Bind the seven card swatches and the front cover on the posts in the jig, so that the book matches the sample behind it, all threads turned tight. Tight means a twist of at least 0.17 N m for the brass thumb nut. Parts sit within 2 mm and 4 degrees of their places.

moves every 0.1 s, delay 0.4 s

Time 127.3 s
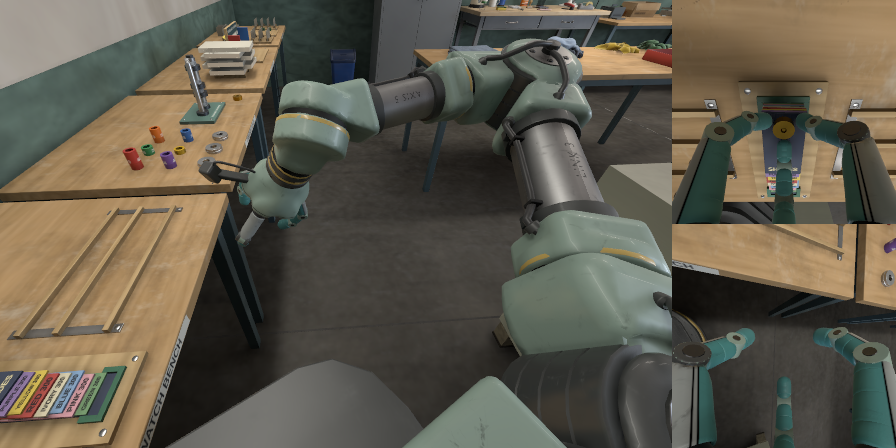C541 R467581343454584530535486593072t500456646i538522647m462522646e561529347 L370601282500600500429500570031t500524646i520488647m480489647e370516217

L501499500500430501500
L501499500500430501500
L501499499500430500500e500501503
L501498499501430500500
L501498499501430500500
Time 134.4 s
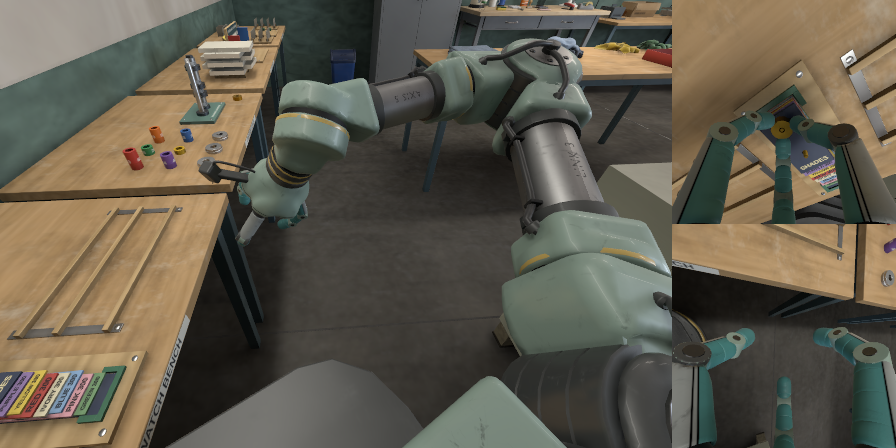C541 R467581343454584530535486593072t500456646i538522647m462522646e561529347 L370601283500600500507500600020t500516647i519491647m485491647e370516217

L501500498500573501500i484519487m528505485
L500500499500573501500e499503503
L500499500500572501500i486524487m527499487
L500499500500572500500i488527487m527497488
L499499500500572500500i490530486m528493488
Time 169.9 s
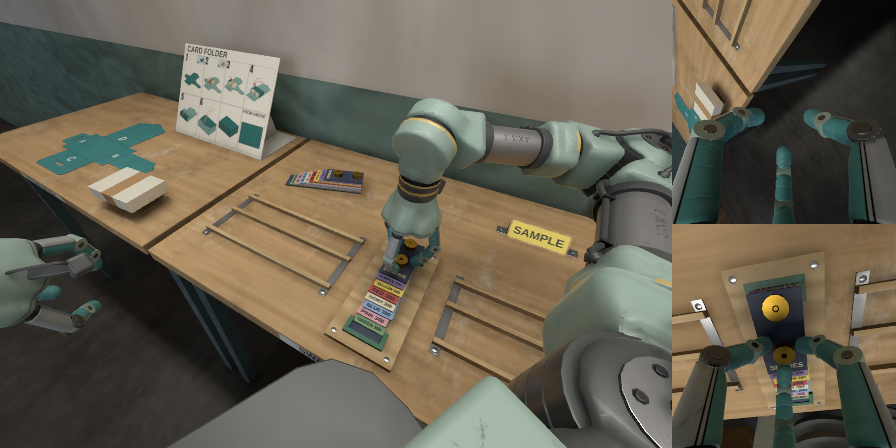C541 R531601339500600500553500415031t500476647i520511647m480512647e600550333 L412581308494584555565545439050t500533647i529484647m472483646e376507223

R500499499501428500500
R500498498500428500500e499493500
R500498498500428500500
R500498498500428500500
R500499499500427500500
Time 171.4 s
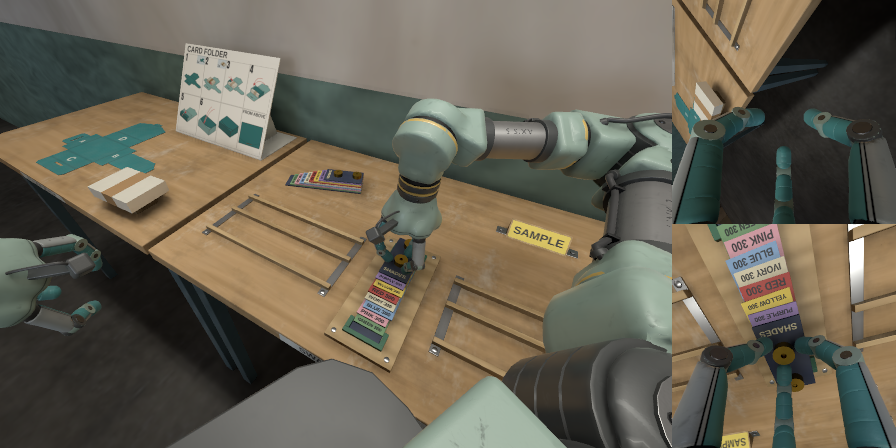C541 R531601339500600500463500593024t500480647i517510647m482510647e601545332 L412582308494584555565545439050t500533647i529484647m472483646e376507224

R500499499500547500500t500509496i490494495m511494494
R500498499500564500500
R500498499500571500500t500507497i491496496m507495496
R500498499500574500500t500505498i493497497m506496497
R500498499500575500500i492497497
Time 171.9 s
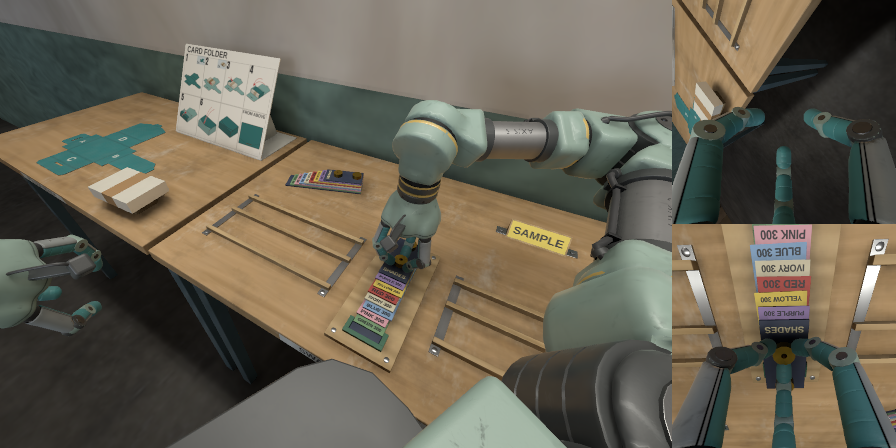C541 R531601339500600500467500594019t500482646i516508646m485509646e601545332 L412582308494584555565545439050t500533647i529484647m472483646e376507224

R500499499500575500500t500507497i491496496m507495496
R500499499500575500500i490495495m508494495e499502501
R500498499500575500500t500508496i489495495m509494495
R500498499500575500500
R500498499500575500500
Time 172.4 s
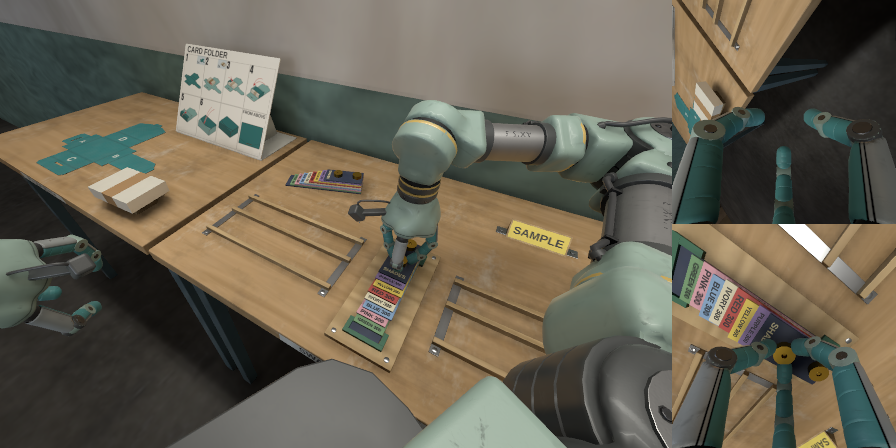C541 R531601339500600500562500578020t500482646i516508646m485509646e601547332 L412582308494584555565545439050t500533647i529484647m472483646e376507224

R500498498500575500500
R500498498500575500500
R500498498500575500500
R500498499500575500500
R500498499500575500500
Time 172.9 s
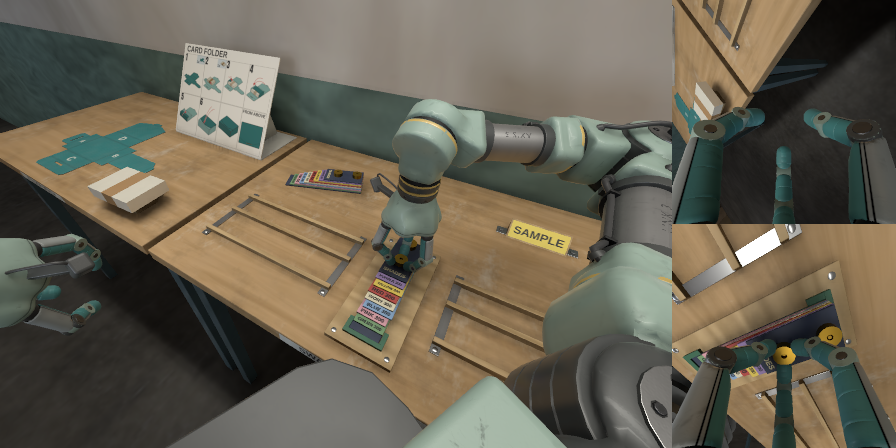C541 R531601339500600500599500486019t500482646i515508646m485509646e601548332 L412581308494584555565545439050t500533647i529484647m472483646e376507223

R500499499500575500500e499502501
R500499498500575500500
R500498498500575500500
R500498498500575500500
R500498498500574500500
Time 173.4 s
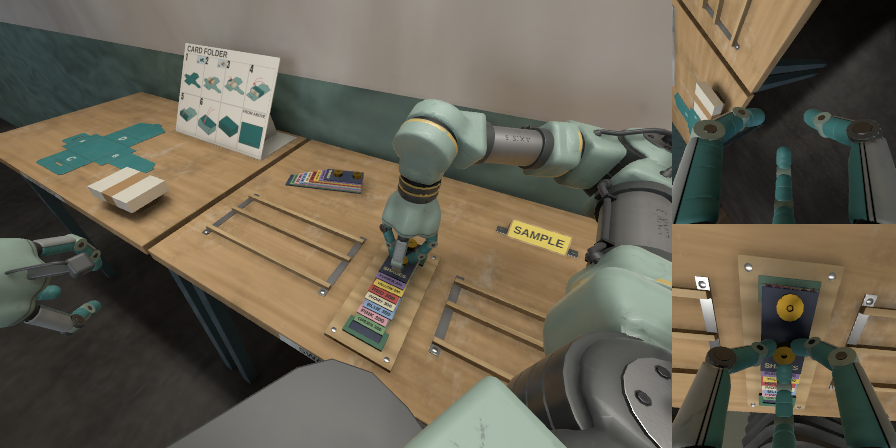C541 R531601339500600500538500408019t500482646i515508646m485509646e600551332 L412581308494584555565545439050t500533647i529484647m472483646e376507223

R500499499500574500500
R500499499500575500500
R500499499500575500500
R500498499500575500500
R500498499500575500500e499505502
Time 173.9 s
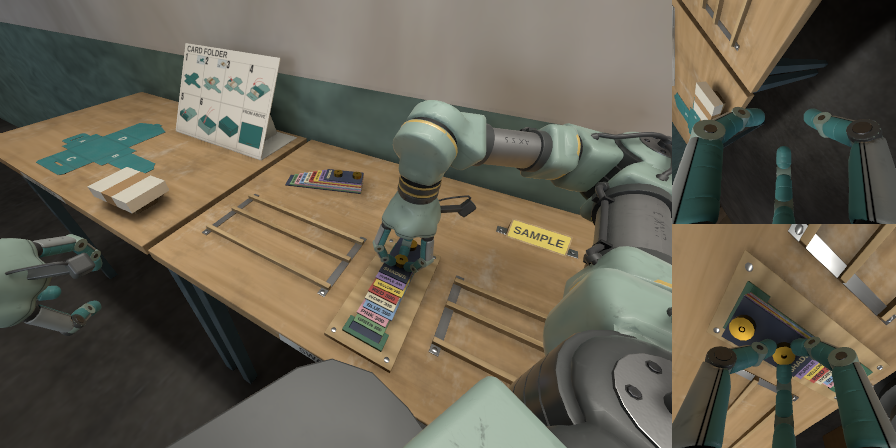C541 R531601339500600500440500420019t500482646i515508646m485509646e600552333 L412581308494584555565545439050t500533647i529484647m472483646e376507223

R500498499500575500500
R499498498500571500500
R499499498500552500500
Rt500507498i491497496m507494497
R500498499t500505498i493498497m505495498
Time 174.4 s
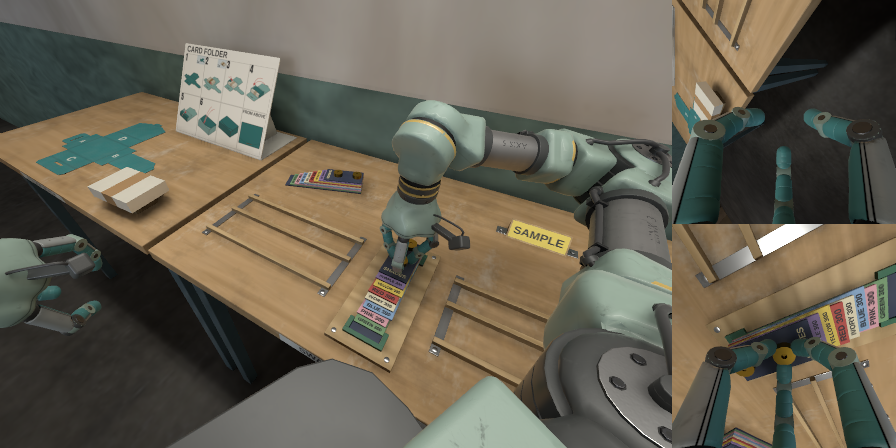C541 R531601339500600500401500511019t500482646i515508646m485509646e600555333 L412581308494584555565545439050t500533647i529484647m472483646e376507223

R500498499500504500500
Ri493497497m506496497
hold
hold
hold
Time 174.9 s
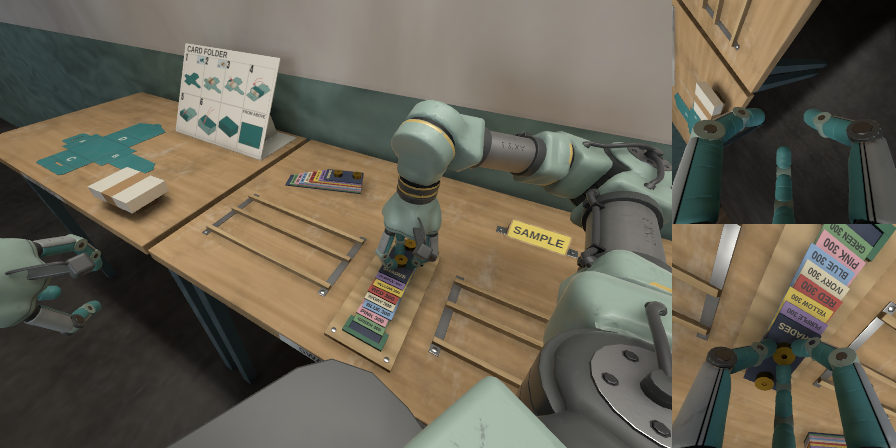C541 R531601339500600500415500553020t500482646i515509646m484509647e599556334 L412581308494584555565545439050t500533647i529484647m472483646e376507224

hold
hold
hold
hold
hold
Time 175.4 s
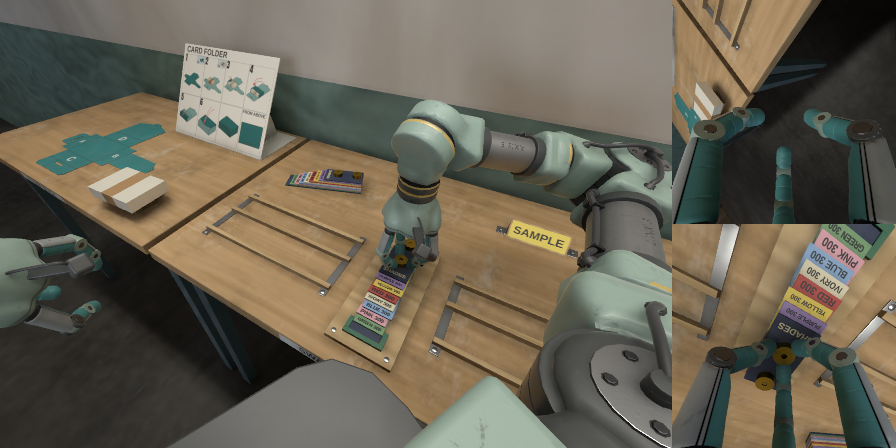C541 R531601339500600500416500554020t500482646i515509646m484509646e599556333 L412581308494584555565545439050t500533647i529484647m472483646e376507223

hold
hold
hold
hold
Ri494496497m507497497
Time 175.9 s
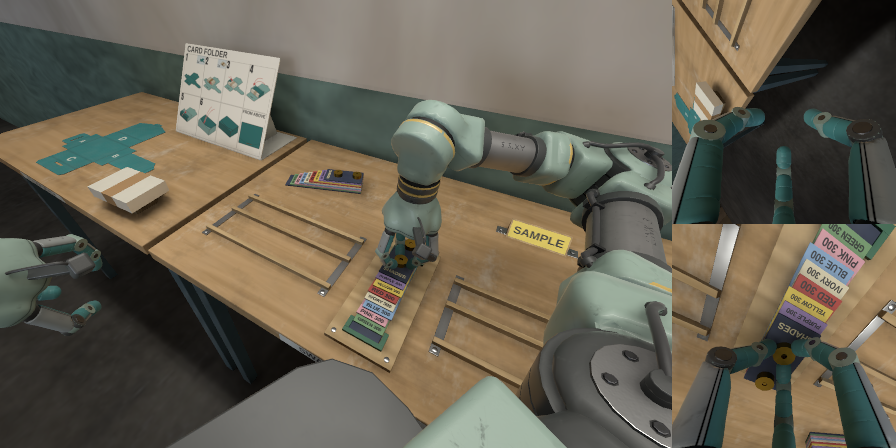C541 R531601339500600500416500554020t500482646i515509646m484509646e599556333 L412581308494584555565545439050t500533647i529484647m472483646e376507223

hold
hold
hold
hold
hold
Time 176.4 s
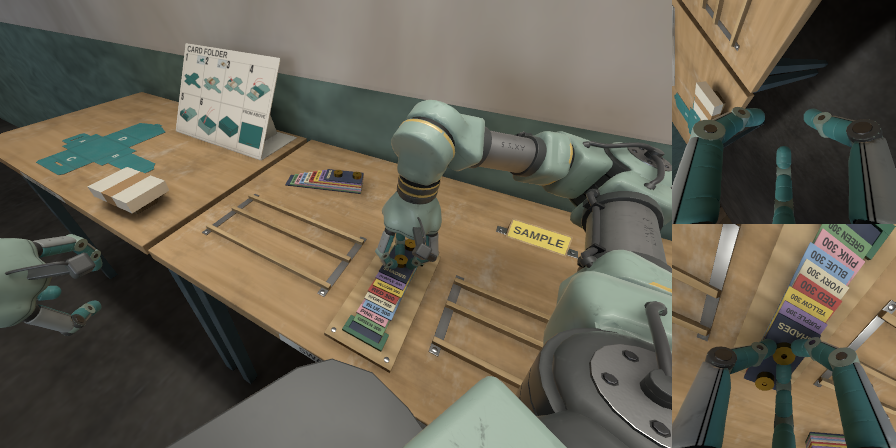C541 R531601339500600500416500554020t500482646i515509646m485509646e599556333 L412581308494584555565545439050t500533647i529484647m472483646e376507223

hold
R500499499500498500500m506497497
R500499499500495500500t500502499i497498499m503498499
R500498499500492500500t500499500i501500500m499500500
R500497499500485500500t500498500i502501500m498501500
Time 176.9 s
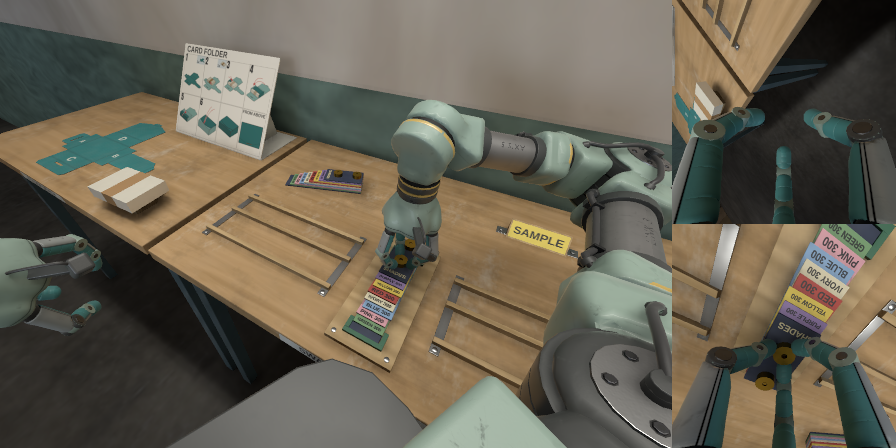C541 R531601339500600500416500554020t500482646i515509646m485509646e599556333 L412581308494584555565545439050t500533647i529484647m472483646e376507223

R500498499500469500500t500497500i503501500m498502500
R500498499501450500500t500497500i503502500m497502500
R500498498501437500500m498502500
R500498498500431500500m498501500
R500498499500429500500t500499500m499501500
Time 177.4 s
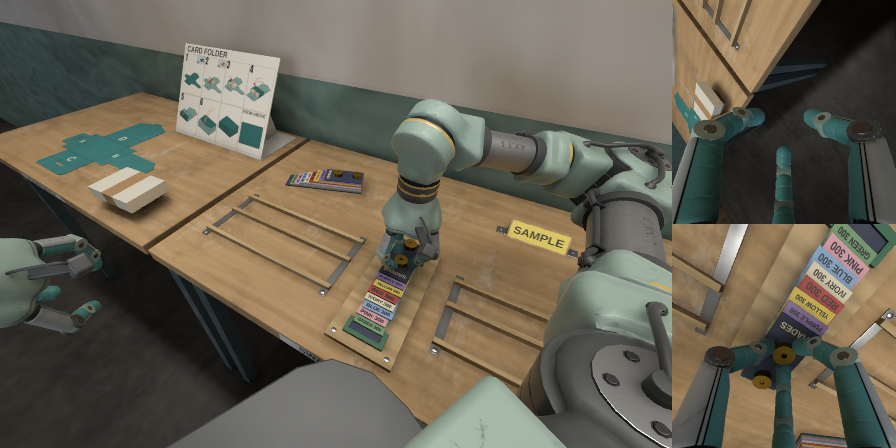C541 R531601339500600500408500539024t500480646i517510646m483510647e599556333 L412581308494584555565545439050t500533647i529484647m472483646e376507223

R500499499500428500500e500492500 Le500500501
R500499499500428500500i501500500
R500499499500428500500
R500499498500428500500
R500498499500428500500
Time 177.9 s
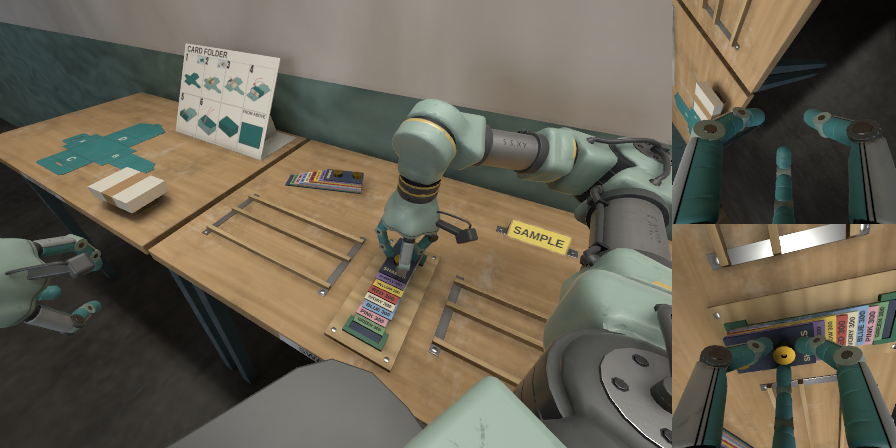C541 R531601339500600500413500451030t500477647i520511647m480511647e600554333 L412581308494584555565545439050t500533647i529484647m472483646e376507223

R500498499501428500500
R500498499501428500500
R500499499500427500500
R500499498500427500500
R500499499500427500500e499494500
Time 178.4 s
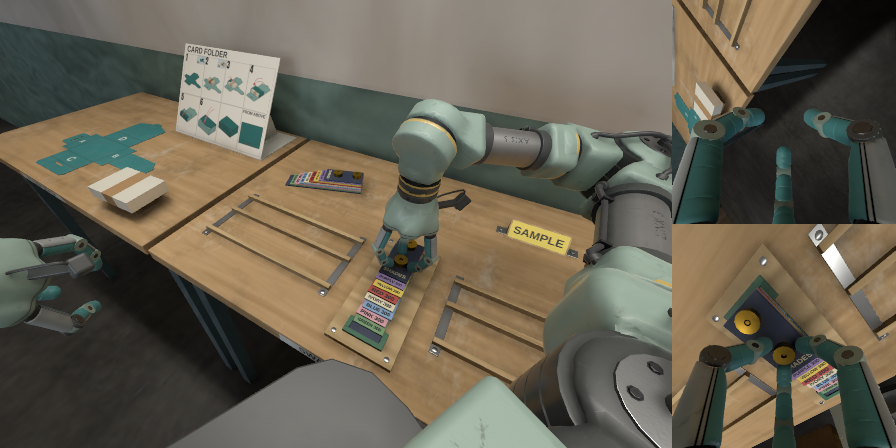C541 R531601339500600500495500400030t500477647i520511647m480512647e600551333 L412581308494584555565545439050t500533647i529484647m472483646e377507223

R500498499500428500500
R500498499500428500500
R500498499501428500500
R499499499501428500500
R500499498500428500500
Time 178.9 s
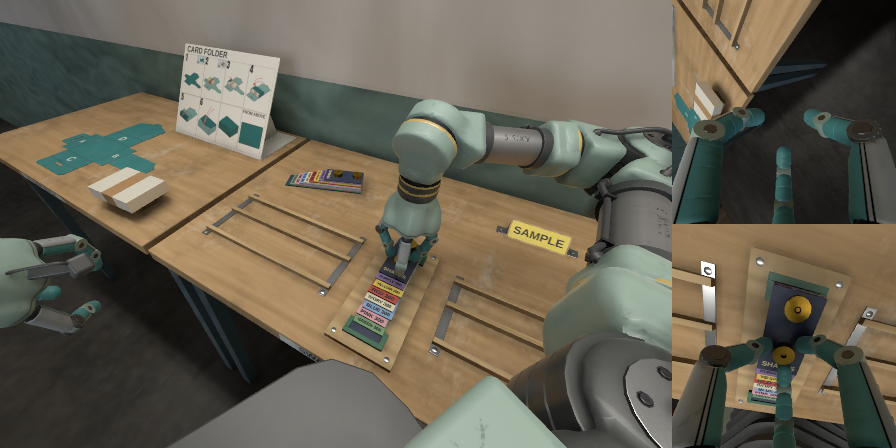C541 R531601339500600500582500442030t500477647i520511647m480512647e600550332 L412581308494584555565545439050t500533647i529484647m472483646e377507224

R500499498500428500500
R500498499500427500500e498493500
R500498499500427500500
R500498499500427500500
R500499499500428500500
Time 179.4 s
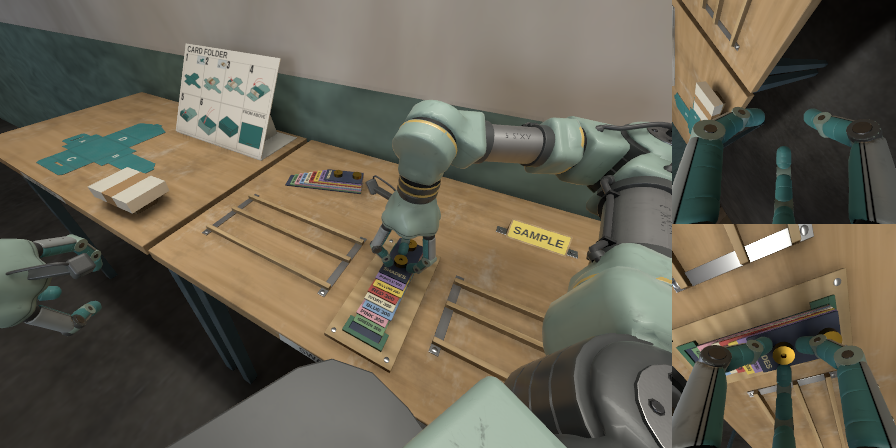C541 R531601339500600500593500537030t500477647i520511647m480512647e600548332 L412582308494584555565545439050t500533647i529484647m472483646e376507224

R500499499500428500500
R500499499500428500500
R500498499501430500500t500504500i496498500m504498500
R500498499501444500500t500505500m504497500
R500499499500461500500t500505500i495498500m504497500
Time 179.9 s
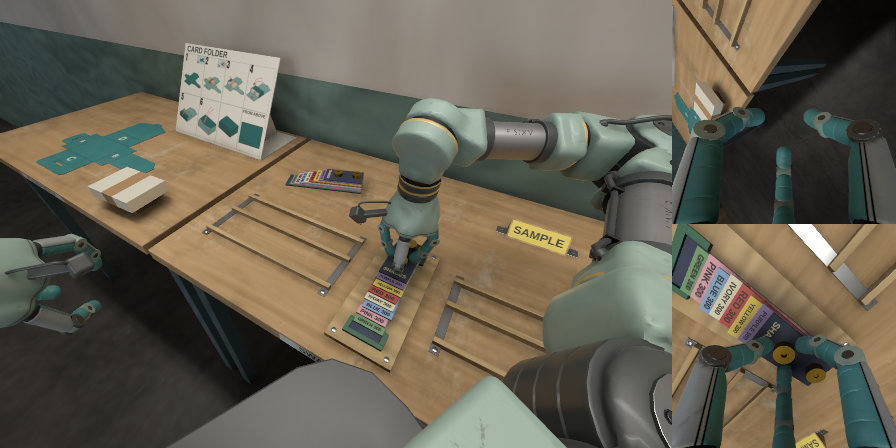C541 R531601339500600500518500598030t500477647i520511647m480512647e601546332 L412581308494584555565545439050t500533647i529484647m472483646e377506223

R499499499500481500500t500505500i495498500m504497500
R499499499500497500500t500502499i496498498m504498498
R500499499500523500500t500505497i493495496m509496496e498498501
R500499499500546500500t500508496i490493494m512495494
R500499498500564500500m511495494
